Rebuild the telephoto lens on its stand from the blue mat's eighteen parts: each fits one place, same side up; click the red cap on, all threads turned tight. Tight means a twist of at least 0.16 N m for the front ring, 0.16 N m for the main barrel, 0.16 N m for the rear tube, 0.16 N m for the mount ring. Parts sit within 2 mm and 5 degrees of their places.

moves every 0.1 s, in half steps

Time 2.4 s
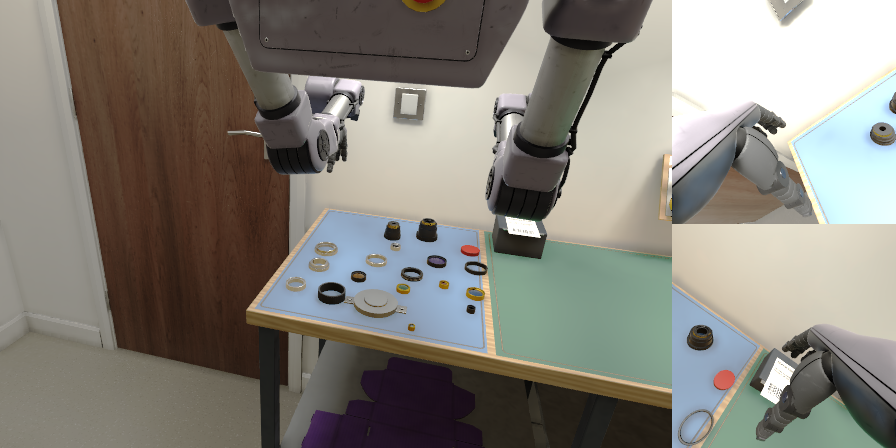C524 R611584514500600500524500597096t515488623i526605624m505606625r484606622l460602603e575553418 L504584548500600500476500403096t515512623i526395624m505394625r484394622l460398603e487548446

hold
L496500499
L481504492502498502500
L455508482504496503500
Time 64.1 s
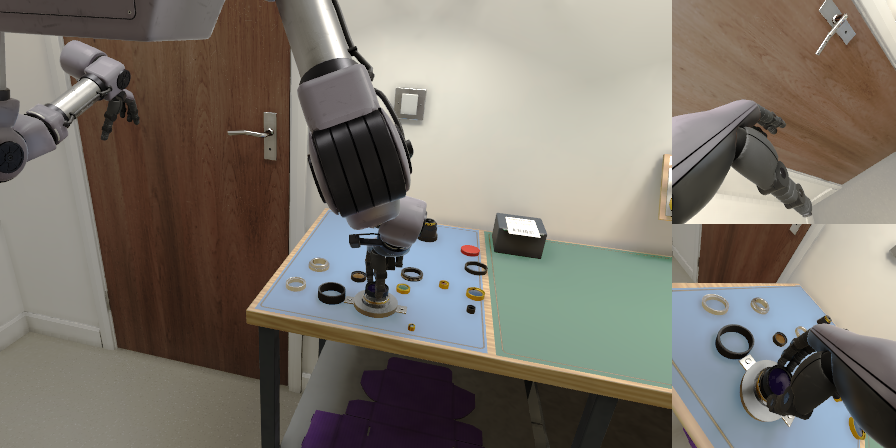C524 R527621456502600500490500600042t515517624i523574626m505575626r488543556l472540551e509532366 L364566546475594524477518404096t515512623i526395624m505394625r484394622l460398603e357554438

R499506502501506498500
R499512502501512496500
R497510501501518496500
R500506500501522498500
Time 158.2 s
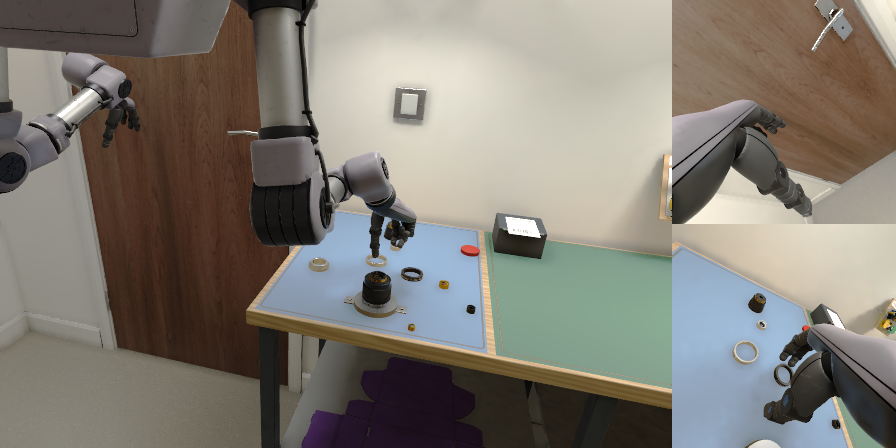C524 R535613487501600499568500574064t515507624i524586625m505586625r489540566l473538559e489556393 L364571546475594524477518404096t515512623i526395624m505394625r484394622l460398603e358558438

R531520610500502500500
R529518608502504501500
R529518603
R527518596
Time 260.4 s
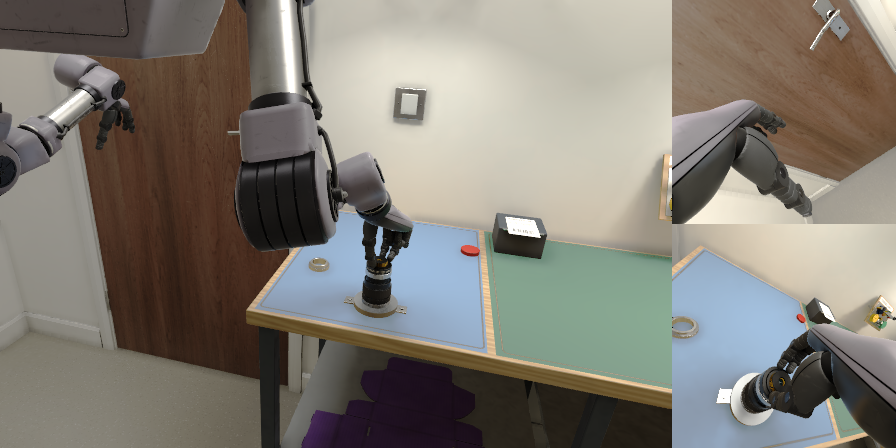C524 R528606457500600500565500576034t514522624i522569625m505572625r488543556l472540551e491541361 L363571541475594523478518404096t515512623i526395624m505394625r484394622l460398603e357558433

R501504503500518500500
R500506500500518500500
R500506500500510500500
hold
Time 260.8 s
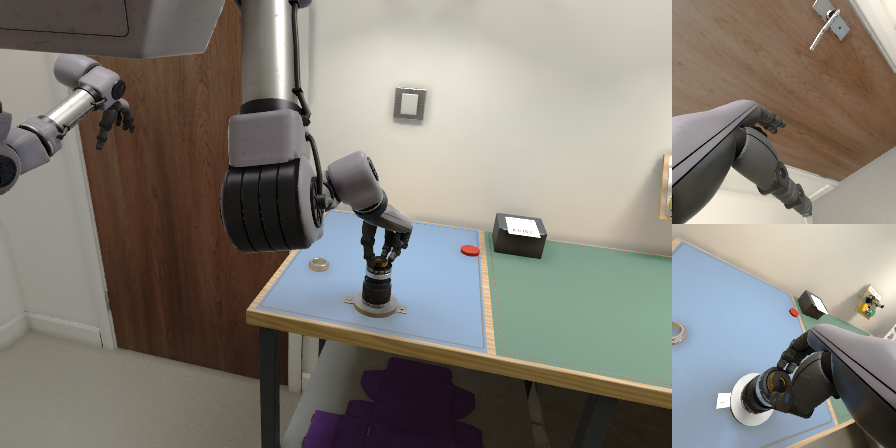C524 R528606457500600500572500569034t513521624i522569625m505572625r488543556l472540551e487543363 L363571541475594523478518404096t515512623i526395624m505394625r484394622l460398603e357558432

hold
R500504500500502500500t502505499i500501500m500498499
R500502500t502495501i501510501m500507500r500499504l500498503
Rt502483501i502520501m500517500r500500507l501497506
R500502500500502500500t501479501i502522501m500520501r500498509l500498506
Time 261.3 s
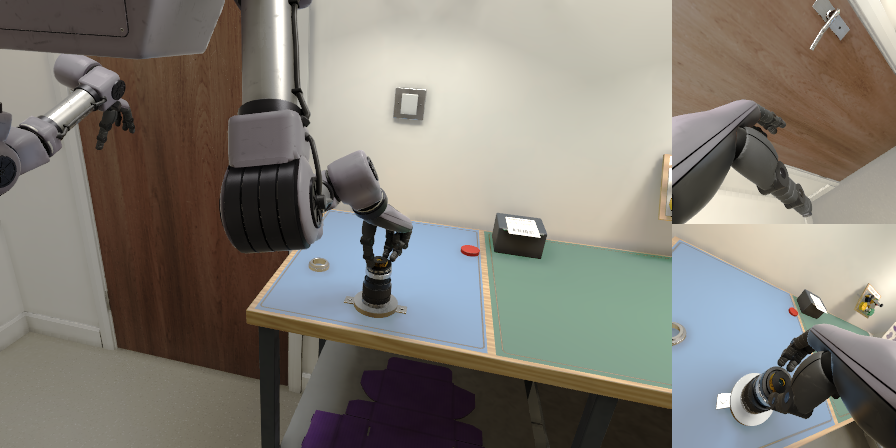C524 R528606457500600500573500569048t515517625i523579626m505579625r488542560l473538554e487543363 L363571541475594523478518404096t515512623i526395624m505394625r484394622l460398603e357558432

R500500500t500481499l500499505
R500496500t500492499m500506500l500500503
R500488500500498500500i500501499l500500502
R497484503500494500500t500501500
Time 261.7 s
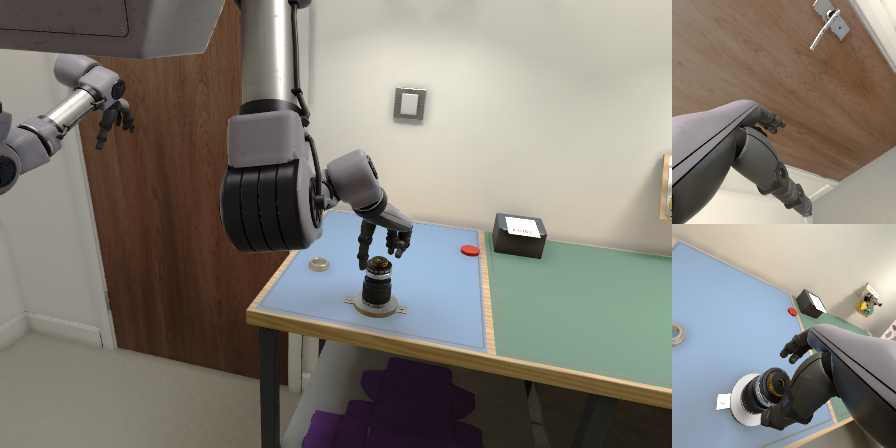C524 R528605457500600500573500568078t515500624i525593626m505593626r489540566l473538559e487543363 L363571541475594523478518404096t515512623i526395624m505394625r484394622l460398603e357558433

R484488519500478500500
R467498541500456500500
R448516561500436500500
R438532572500422500500
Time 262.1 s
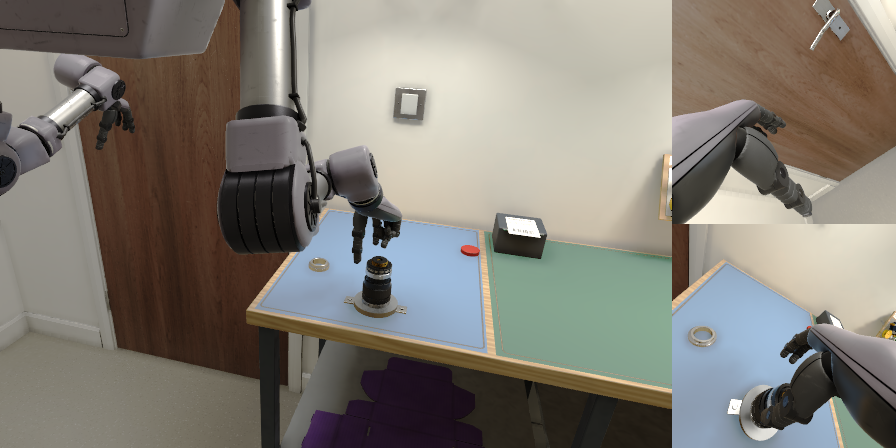C524 R521605465501600500549500587077t515500624i525592625m505593626r489540566l473538559e484546367 L363571541475594523478518404096t515512623i526395624m505394625r484394622l460398603e357558432

R432540581500412500500
R430542586499408502500
R427544588501406503500
R431542583501410503500
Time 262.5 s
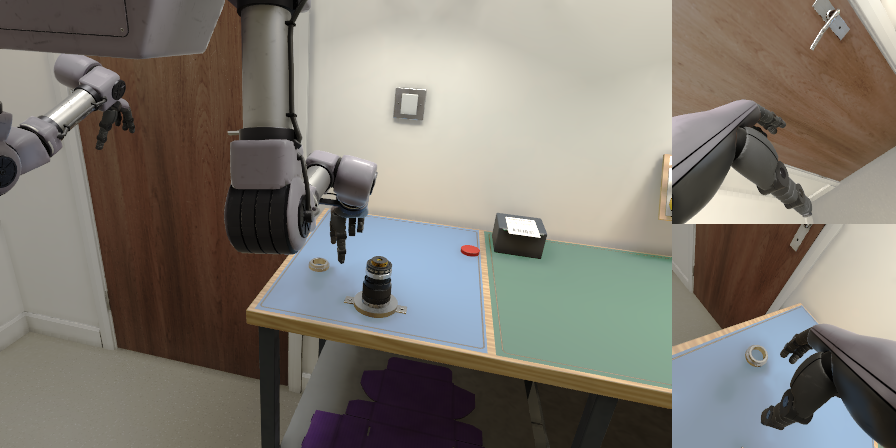C524 R506614483501600500483501598077t515500624i525592625m505593626r489540566l473538559e483555386 L363571541475594524478518404096t515512623i526395624m505394625r484394622l460398603e357558432

R444536566501428503500
R458530552501444503500
R473526530499464502500
R488522515499484502500
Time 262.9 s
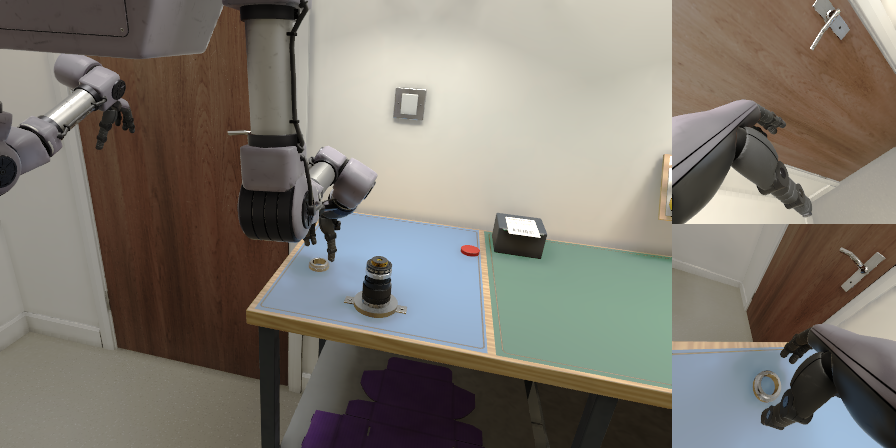C524 R497621495501600500443500582077t515500624i525592625m505593626r489540566l473538559e483559403 L363571541475594524478518404096t515512623i526395624m505394625r484394622l460398603e357558432

R494514504
R497508501500498500500
hold
hold
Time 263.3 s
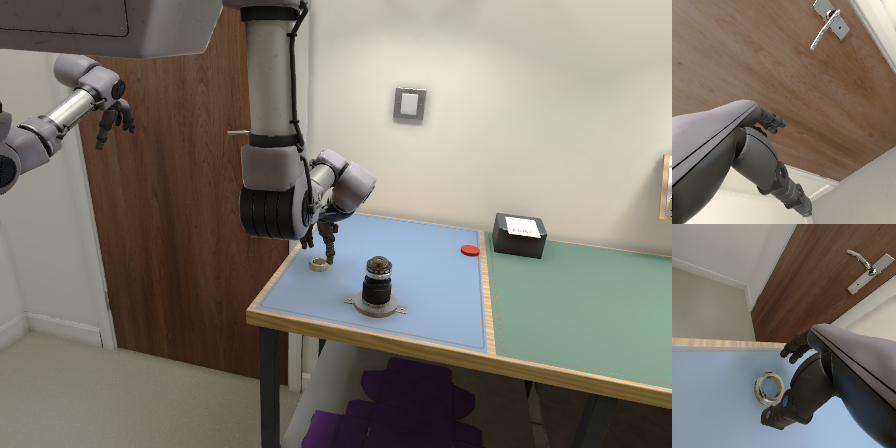C524 R496623496500600500441500581077t515500624i525592625m505593626r489540566l473538559e483560405 L363571541475594523478518404096t515512623i526395624m505394625r484394622l460398603e357558432

hold
R501508498t500503500i500497500m500499499
R501516496t500506500i499494500m500495499
R501522496t500506500i499494500m500495500
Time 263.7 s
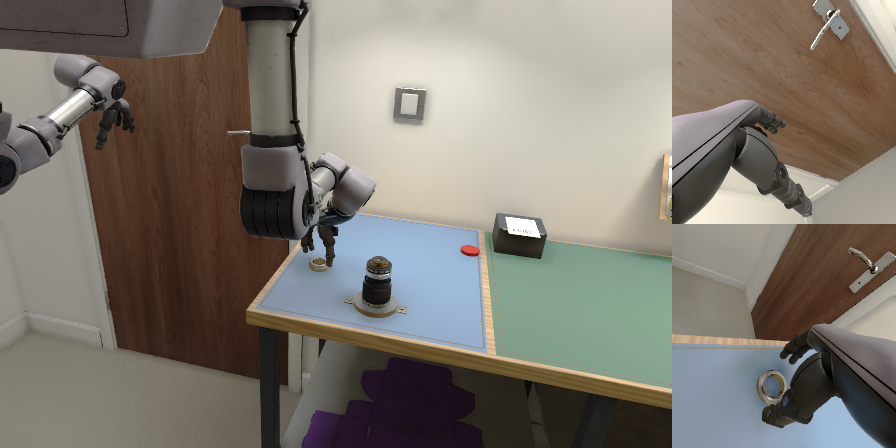C524 R496626495500600500441500581070t515504624i524588625m505590625r489540566l473538559e483560405 L363571541475594523478518404096t515512623i526395624m505394625r484394622l460398603e357558432

R501524498t500506500i499494500m500495500
R500522500t500506500i499494500m500495500
R499516502t500506500i499494500m500495500
R499510502t500505500i499495500m500495500
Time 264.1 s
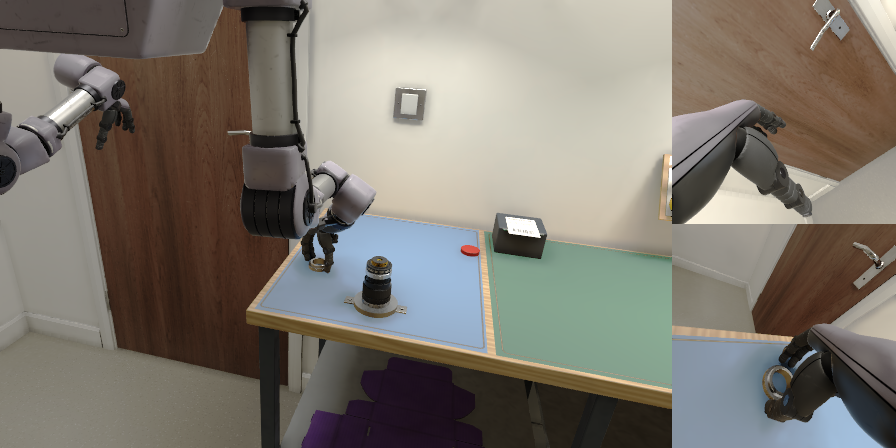C524 R496630495500600500441500581056t515511624i524581625m505584625r489540566l473538559e483560406 L363571541475594523478518404096t515512623i526395624m505394625r484394622l460398603e357558433

Rt500504500i500495500m500495500
R500502500t500504500i500495500m500495500
Rt500504500i500495500m500495500
Rt500504500i500496500m500495500
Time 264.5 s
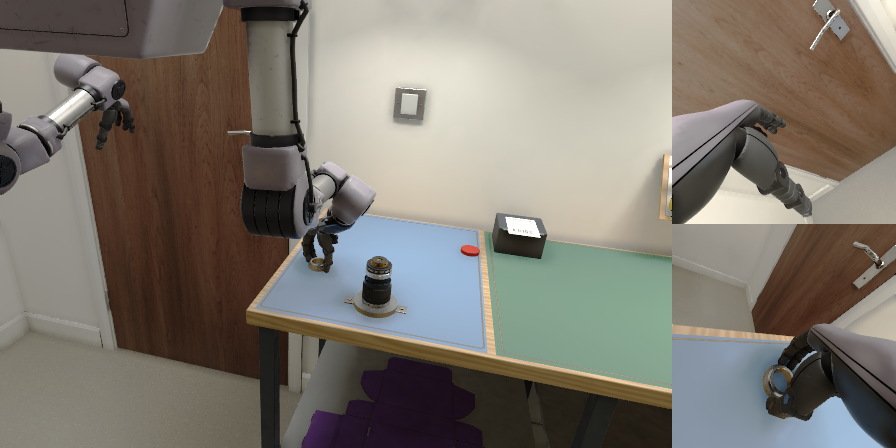C524 R496630495500600500441500581047t515515624i523576625m505578625r489540566l473538559e483560406 L363571541475594523478518404096t515512623i526395624m505394625r484394622l460398603e357558432

Rt500499500i500495500m500496500
Rt500499500i500501500m500496500
Rt500503500i500499500m500499500
Rt501510499i500498499m500499499r500500499l500500499
Rt501516498i500494499m500496499r500500497l500500497
Rt501515498i499493499m500494499
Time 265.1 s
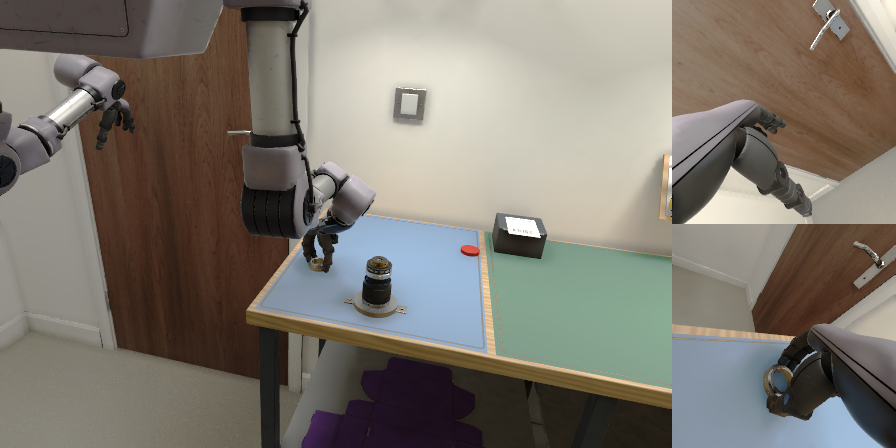C524 R496630495500600500441500581044t515517624i523575625m505576625r489540564l473538557e483560406 L363571541475594523478518404096t515512623i526395624m505394625r484394622l460398603e357558432

R500494500t501515498i499492499m500493499r500500497l500500498
R501484498r500500497l500500498
R507472492500490500500m500493498l500500498
R516462481500476500500r500500497l500500498
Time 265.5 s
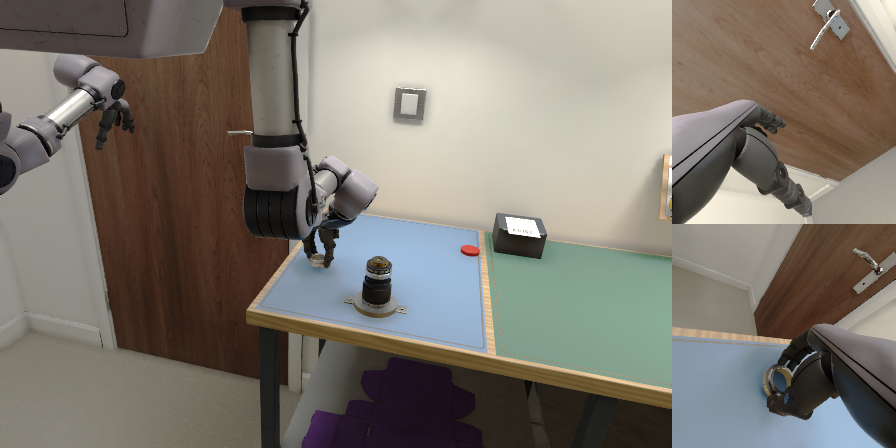C524 R497626494500600500437500577043t515517624i523575625m505575625r489540560l473538555e484559405 L362571541475594523478518404096t515512623i526395624m505394625r484394622l460398603e357558432

R531454465500464500500
R541450449500454500500r500501497l500501498
R552446439500446500500
R557440430499440502500
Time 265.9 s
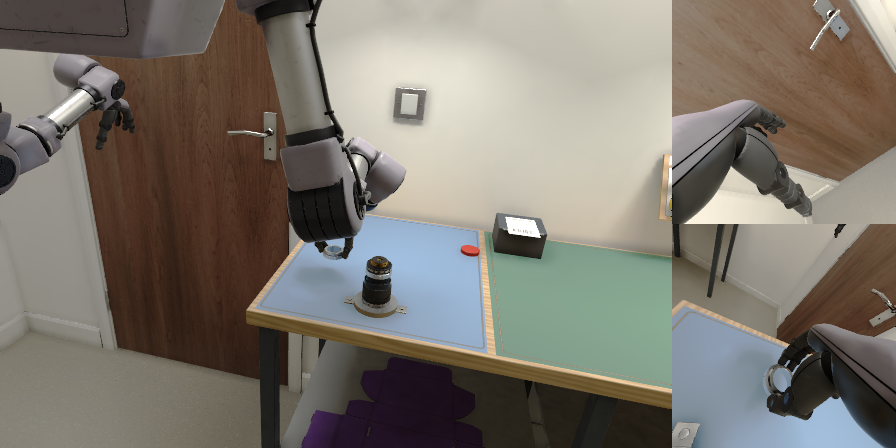C524 R506614482501600501413500549043t515517624i523575625m505575625r488541557l473539553e501556398 L362571541475594523478518404096t515512623i526395624m505394625r484394622l460398603e356558433

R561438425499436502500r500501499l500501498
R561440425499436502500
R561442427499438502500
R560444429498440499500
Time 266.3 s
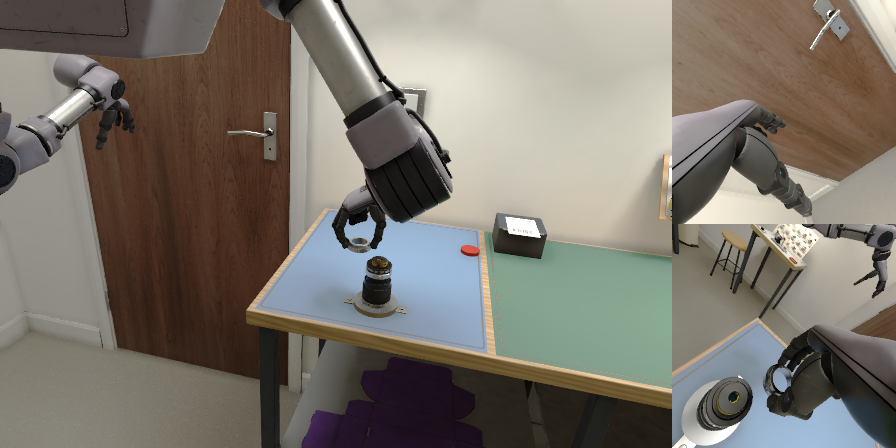C524 R519601466501600502400501504043t515517624i523575625m505575625r488542557l472539551e526542390 L363571541475594523478518404096t515512623i526395624m505394625r484394622l460398603e356558433

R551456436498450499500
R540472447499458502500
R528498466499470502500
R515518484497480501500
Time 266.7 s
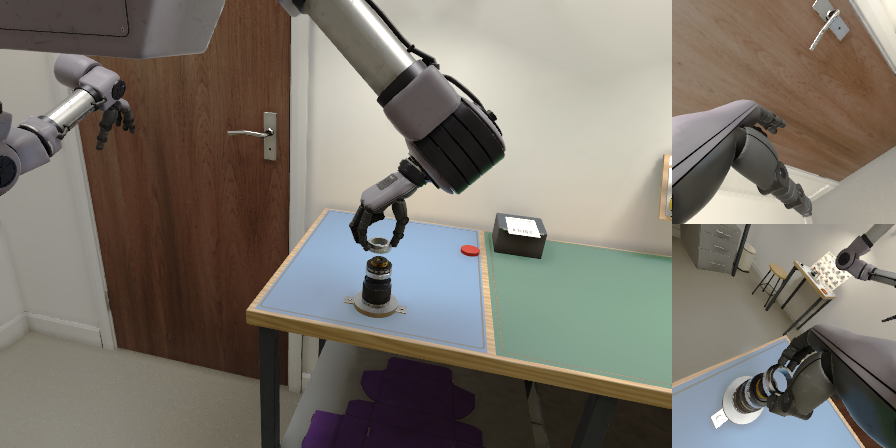C524 R527598456500600502403500476040t515519624i523573625m505574625r488542557l472539551e538531387 L363571541475594523478518404096t515512623i526395624m505394625r484394622l460398603e356558432

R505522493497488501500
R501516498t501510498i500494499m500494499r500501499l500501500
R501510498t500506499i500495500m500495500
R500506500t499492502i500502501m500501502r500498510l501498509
